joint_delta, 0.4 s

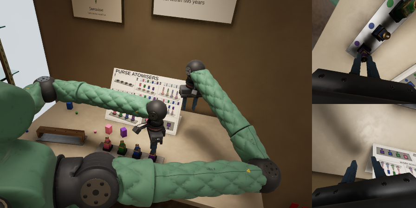R joints -24 82 46 114 92 -112 20, 529 -665 1032, 0 0 -100, 0 100 0, 40. L joints 93 -22 -88 96 -87 91 -149, 361 -463 933, 0 1 -100, 100 5 0, 16. Torso joints 561. Base. Camera -342 -317 1638, 82 -17 -54, -16 -99 6

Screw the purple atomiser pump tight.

L502501499502499495589515 B500500500
